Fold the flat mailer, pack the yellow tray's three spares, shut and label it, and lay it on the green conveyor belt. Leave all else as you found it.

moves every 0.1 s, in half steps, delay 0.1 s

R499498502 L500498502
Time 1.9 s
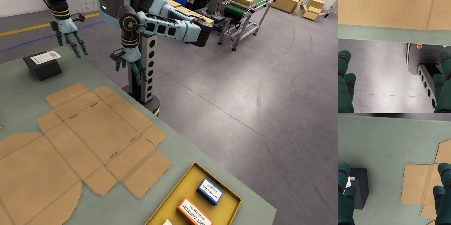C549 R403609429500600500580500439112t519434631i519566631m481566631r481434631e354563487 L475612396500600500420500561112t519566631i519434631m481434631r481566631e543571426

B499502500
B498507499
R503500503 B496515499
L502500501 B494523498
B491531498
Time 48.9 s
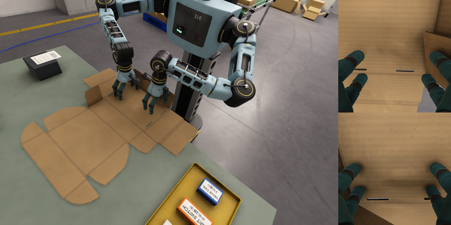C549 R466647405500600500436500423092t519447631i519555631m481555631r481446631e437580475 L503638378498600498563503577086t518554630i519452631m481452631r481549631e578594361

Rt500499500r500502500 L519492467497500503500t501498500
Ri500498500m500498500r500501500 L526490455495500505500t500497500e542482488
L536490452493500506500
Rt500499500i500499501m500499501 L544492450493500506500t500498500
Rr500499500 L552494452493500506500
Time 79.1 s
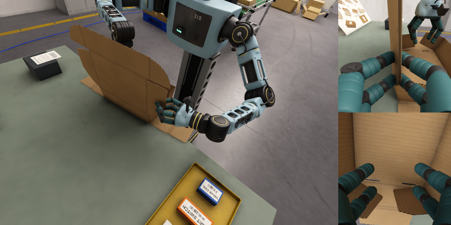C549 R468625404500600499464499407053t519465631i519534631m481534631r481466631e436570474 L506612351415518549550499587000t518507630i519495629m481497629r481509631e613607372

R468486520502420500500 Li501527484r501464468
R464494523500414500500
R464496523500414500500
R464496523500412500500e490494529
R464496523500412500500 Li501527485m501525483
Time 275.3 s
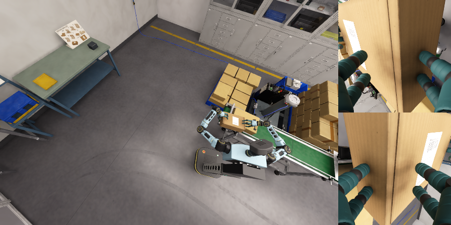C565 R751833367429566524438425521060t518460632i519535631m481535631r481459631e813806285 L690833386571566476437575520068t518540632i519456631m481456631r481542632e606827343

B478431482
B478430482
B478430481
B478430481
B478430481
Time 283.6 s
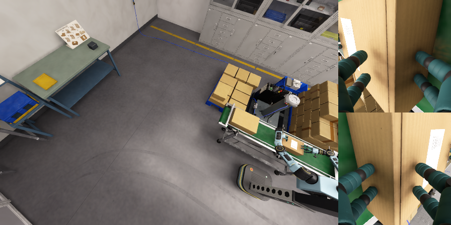C565 R963883299435566538443425533053t518466631i519535631m481535631r481467630e984828206 L907884331565566462443575533062t518534631i519456631m481456631r481537631e834834287

R509492488t500496500i500504500m500504500r500496500 L484492503t500504500i500496500m500496500r500504500
R521482477t500494500i500506500m500506500r500494500 L470480508498498496500t500506500i500495500m500495500r500506500
R530468468502504502500t500490500i500508500m500509500r500490500 L457466512500494498500t500506500i500499500m500499500r500506500
R528448459500514500500 L450446505500486500500t500506500i500503500m500502500
R520430455500524500500t500495500r500494501e546466420 L450432495500476502500r500503500e405516485
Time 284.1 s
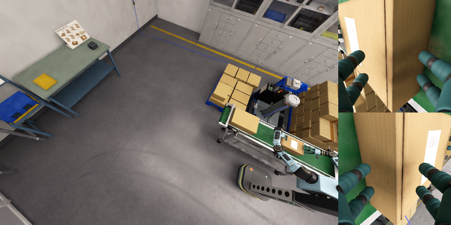C565 R967880296435565539445424533067t518459631i519541632m481541631r481460630e987828202 L902880333567565463444576531071t518540631i519453631m481453631r481542631e829835287

R512418451498532498500t500499500 L451418484500466502500t500503500
R505412450498538498500 L451412478500462502500i500501500
R503410450498540498500 L453410476500462502500
R502414452498536500500 L457414478500464502500
R500438466500524500500 L471438483500474500500
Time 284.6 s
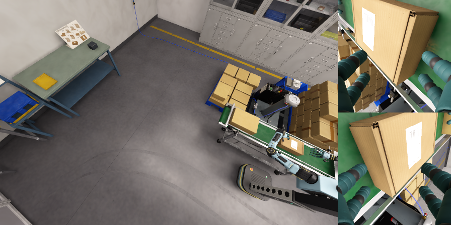C565 R970863286448567553453426548072t518456631i519544631m481544631r481456631e996818183 L892863330572567481435574517072t518544631i519456631m481455631r481544631e807837282

R499468482500512502500
hold
L498498500
R500500498500500500500
hold
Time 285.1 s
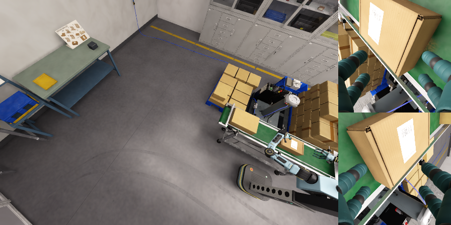C565 R970857283452567557458425551072t518456631i519544631m481544631r481456631e997814175 L889858329573567487434575511072t518544631i519456631m481455631r481544631e800836279

hold
hold
hold
hold
hold
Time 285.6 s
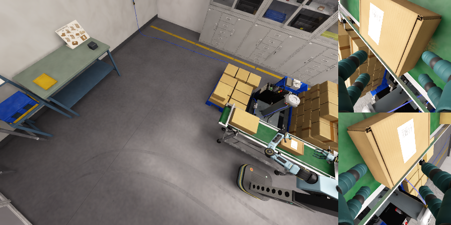C565 R970857283452567557457426551072t518456631i519544631m481544631r481456631e998814175 L889858329573567487434575511072t518544631i519456631m481455631r481544631e800836279

hold
hold
hold
hold
hold
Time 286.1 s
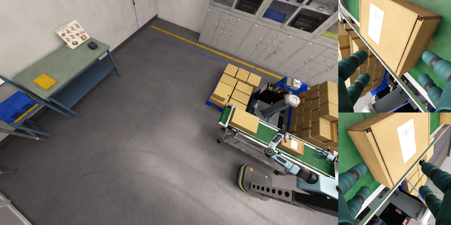C565 R970857283452567557457426551072t518456631i519544631m481544631r481456631e998814175 L889858329574567487434575511072t518544631i519456631m481455631r481544631e800836279

done
